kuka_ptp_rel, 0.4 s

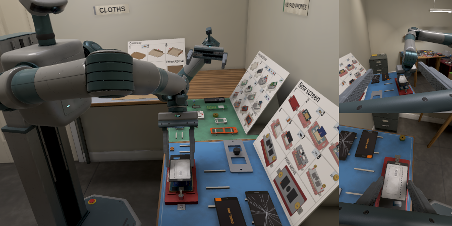R joints 104 17 -115 104 -93 98 162, 588 -170 70, 12 -53 -84, -98 -22 0, 68. L joints 47 27 -1 94 -67 89 -33, 627 174 312, 4 -100 -7, -99 -5 12, 128. Torso joints 637. Camera 770 -853 576, -26 87 -42, 96 26 -7

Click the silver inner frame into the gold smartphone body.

R: PTP_REL {A1 -1.99, A2 -0.29, A3 -0.99, A4 -0.78, A5 -1.86, A6 -1.12, A7 0.37}
R: GRIP(63.0)
